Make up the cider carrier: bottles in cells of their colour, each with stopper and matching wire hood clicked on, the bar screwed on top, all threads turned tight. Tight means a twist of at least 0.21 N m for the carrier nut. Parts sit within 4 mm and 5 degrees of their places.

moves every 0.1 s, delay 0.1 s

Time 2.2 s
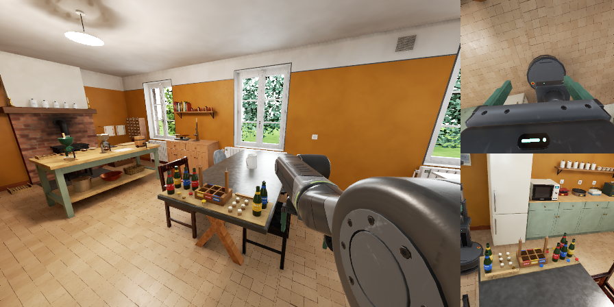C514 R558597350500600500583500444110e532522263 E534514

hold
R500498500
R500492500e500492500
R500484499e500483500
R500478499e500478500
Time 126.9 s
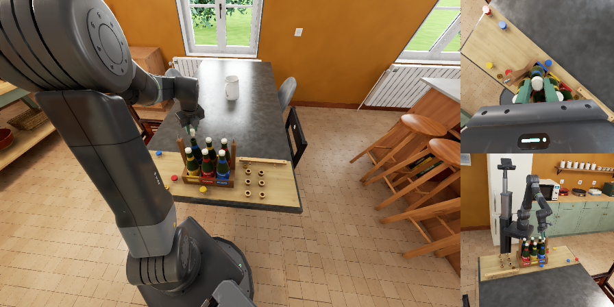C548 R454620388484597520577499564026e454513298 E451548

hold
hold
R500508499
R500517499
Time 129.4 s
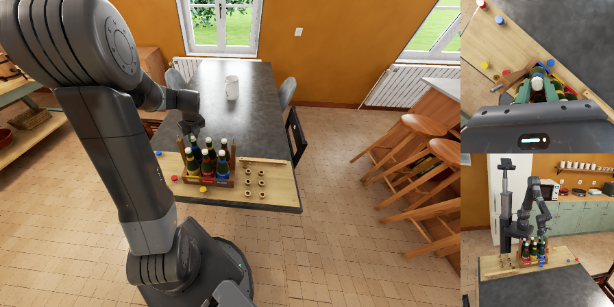C548 R453630387484597520577500564039e453515304 E451548

hold
hold
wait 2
R499483498500500500504
R497466498500501500500
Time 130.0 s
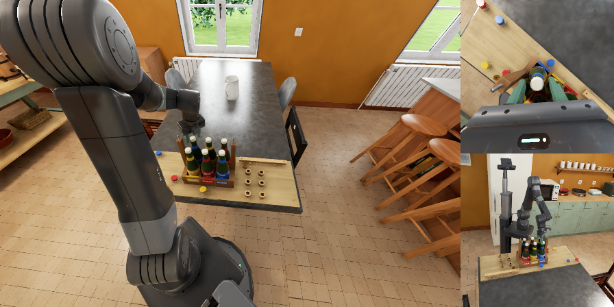C548 R453627387483597519577500564048e454514302 E451548

R491458498500504499500
R483460498498507498500
R472471497497509498500
R464486496497509499500
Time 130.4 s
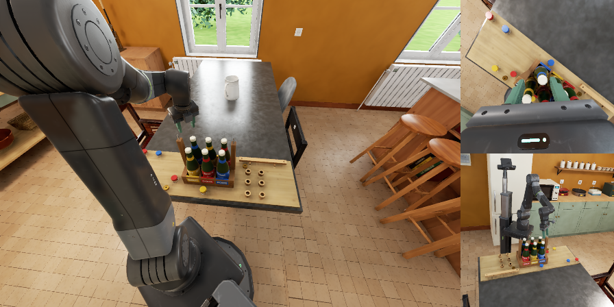C548 R448612387487597519582500558052e453512295 E451548

R457502493497510499500
R454513490497511498500
R456524486497511498500
R461532482497511499500
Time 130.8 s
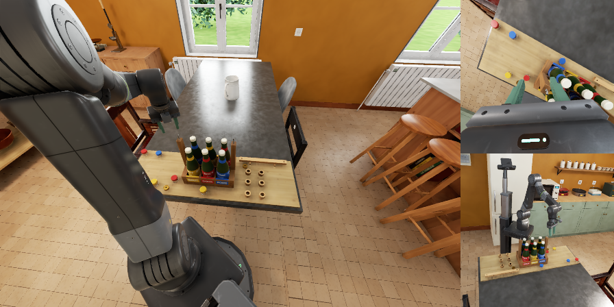C548 R429615383493598516590500544052e447512293 E451548

R468537479497512499500
R472539477496512499500
R474541477496511500500
R474541477497511500500
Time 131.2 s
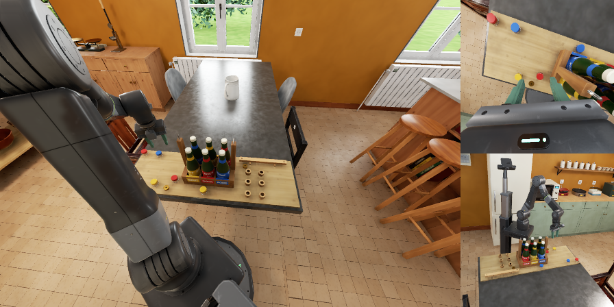C548 R414634373498599511597500525052e436515300 E451548

R475541477497512500500
R475541477496512500500
R476542477496511500500
R477543479496511500500
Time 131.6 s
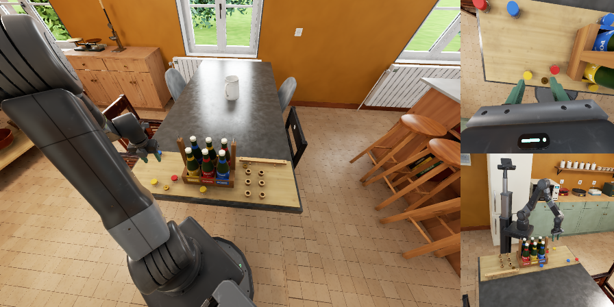C548 R403653363500600506600499508052e424521306 E451548

R481546482496512501500
R486547487496511501500
R492540492497508500500
R497530496499504500500
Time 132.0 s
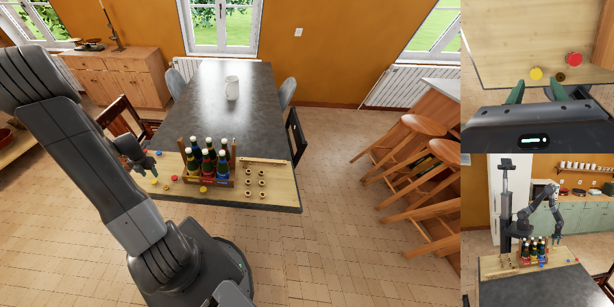C548 R396672358501600500600499492052e411532316 E451548

R500516498
hold
R500499499500500501500
hold
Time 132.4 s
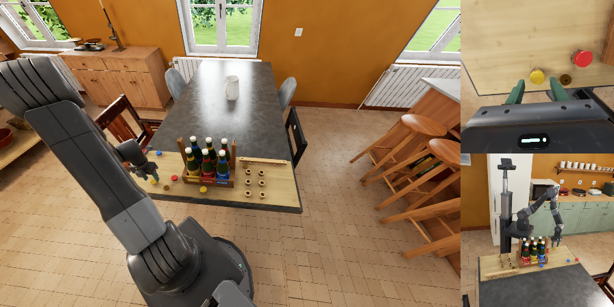C548 R396677357500600500600500491052e409535318 E451548

hold
R501509500
R502518500
R502520500
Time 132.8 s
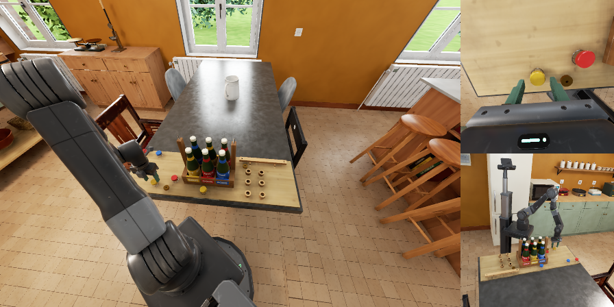C548 R396681358500600500600500491052e407538321 E451548

R501515499
R501508499
R500502499
hold
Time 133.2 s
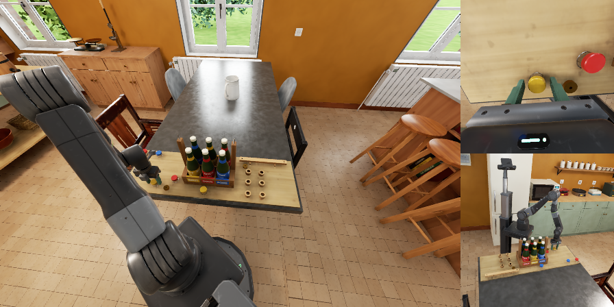C548 R397685357500600500600500491052e406541323 E451548

R500500499500500500469
hold
hold
hold
hold
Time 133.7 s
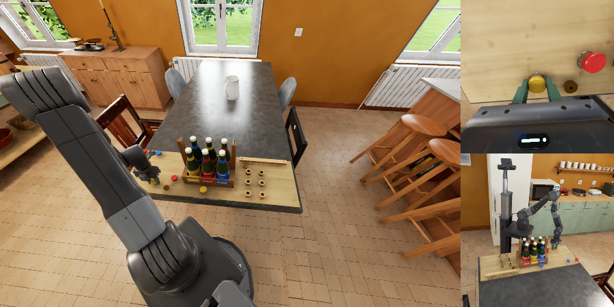C548 R397685357500600500600500491034e405541323 E451548

hold
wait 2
R503483500
R507465500
R514455500
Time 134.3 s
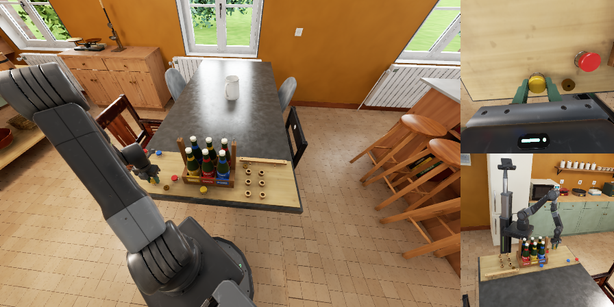C548 R398678358500600500600500491034e410536319 E451548

R520452501
R525451502
R527452502
R527453502
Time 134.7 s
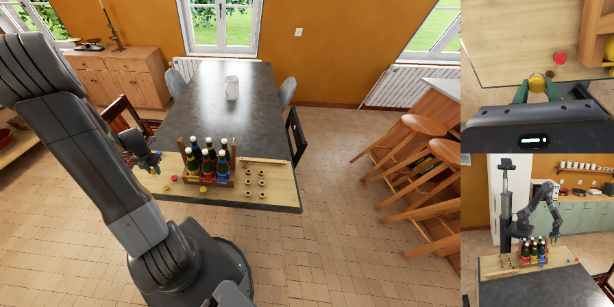C548 R408657359499600500600501491034e425522308 E451548

R527453502
R527453501
R527453501
R529455503
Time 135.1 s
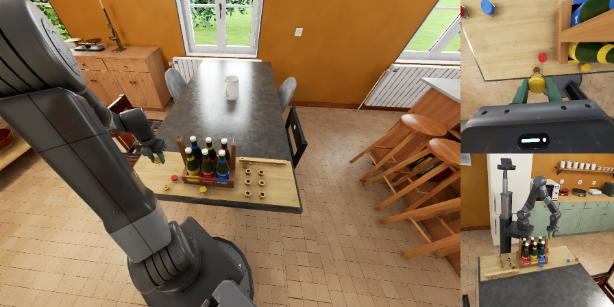C548 R420636360500600500600500491034e439513296 E451548

R533458505
R538464507
R543471509
R546481511
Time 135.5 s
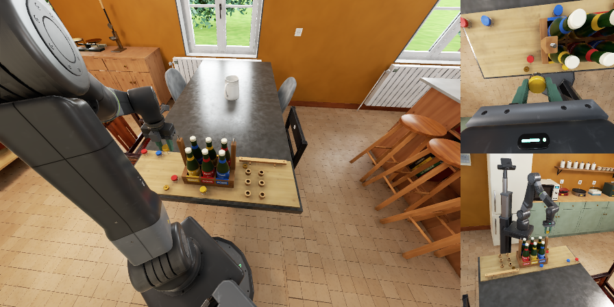C548 R436620363499600500600501491034e449510287 E451548

R545490512
R534501510
R520509506
R509507502
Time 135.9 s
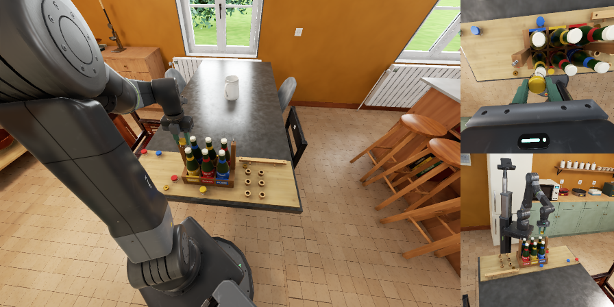C548 R450619367499600500600501491034e451510289 E451548

hold
R500500499
hold
R499501499
R499507499
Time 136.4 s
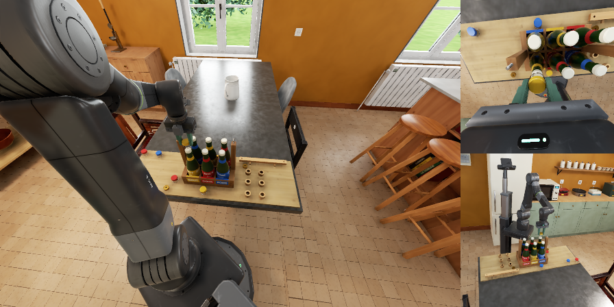C548 R452620368500600500600500491034e452510290 E451548

R499513499
R499518499
R500520499
R500519499
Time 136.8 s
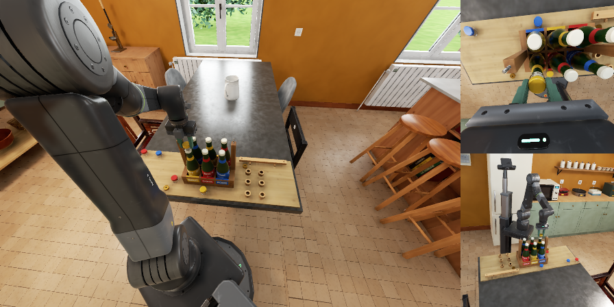C548 R452625368500600500600500491034e451511293 E451548

R500517499
R499515499
R499515499
R499515499
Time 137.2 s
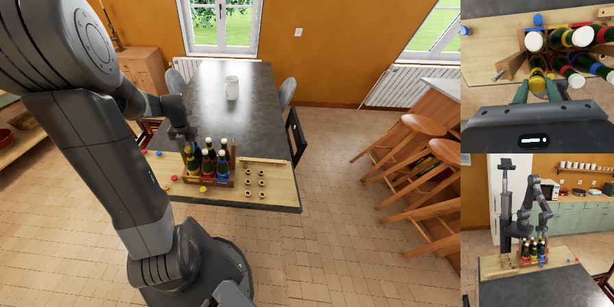C548 R452632368500600500600500491034e450513298 E451548

R499515499
hold
hold
R499505499
R499498499
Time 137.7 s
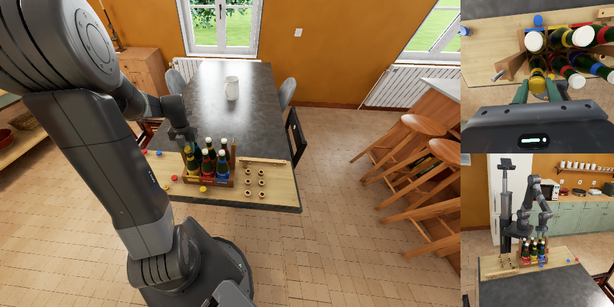C548 R451632368500600501600500491034e450513298 E451548

R500496499
hold
hold
hold
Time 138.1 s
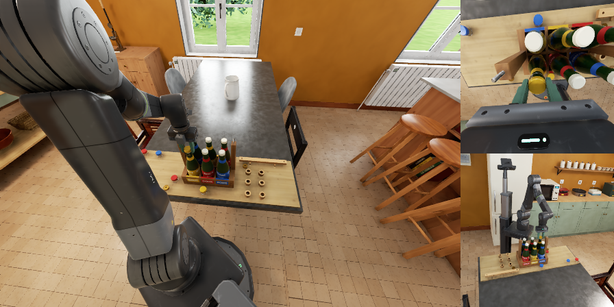C548 R452631367500600500600500491034e450512297 E451548

R499499499
R499500499500500500518
R500500498
hold
hold
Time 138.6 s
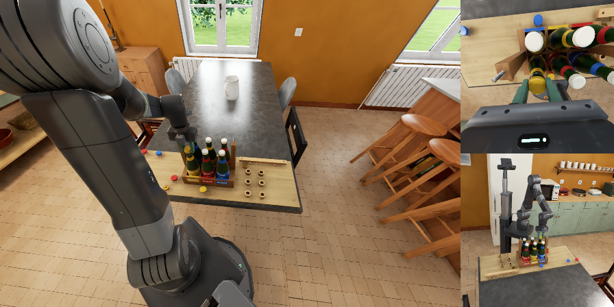C548 R452632367500600500600500491035e450512297 E451548

hold
hold
hold
hold
R499484500
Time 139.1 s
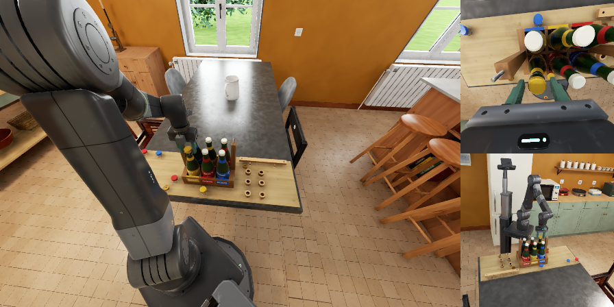C548 R452632367500600500600500491052e450513297 E451548

R497468501
R490461503
R481462507
R470467513
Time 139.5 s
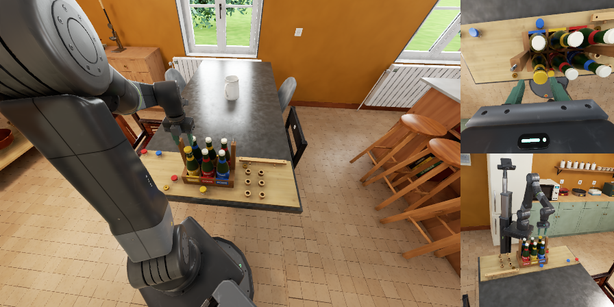C548 R447616369500600500600500491052e451510290 E451548

R462475518
R458488522
R457499524
R459512525
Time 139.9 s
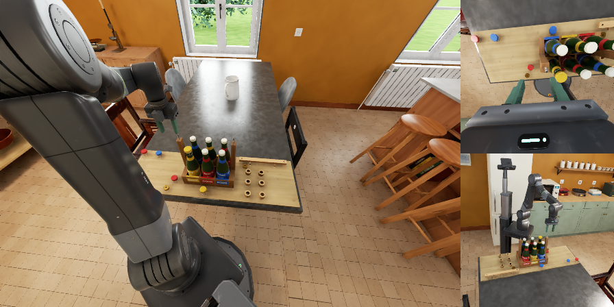C548 R432610377500600500600500491052e447512293 E451548

R463522525
R467530524
R471534523
R474537522
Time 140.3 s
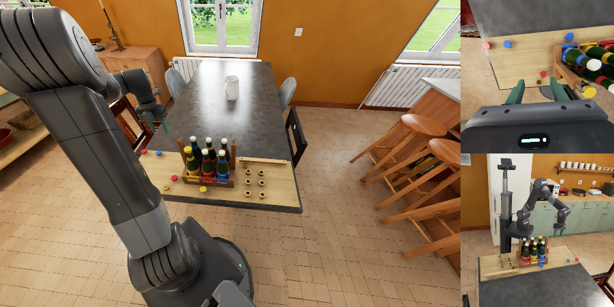C548 R415623390500600500600500491052e435520311 E451548

R475539521
R476539521
R476539520
R476540519
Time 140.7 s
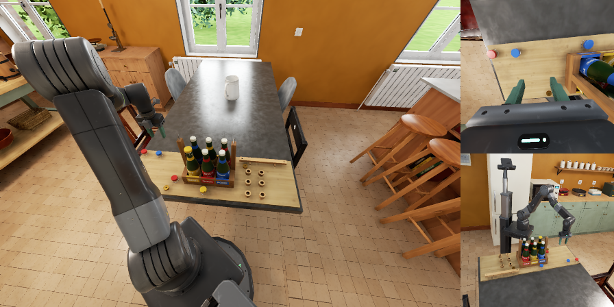C548 R405638398500600500600500491052e428528321 E451548

R476540518
R475540517
R474540515
R476542512
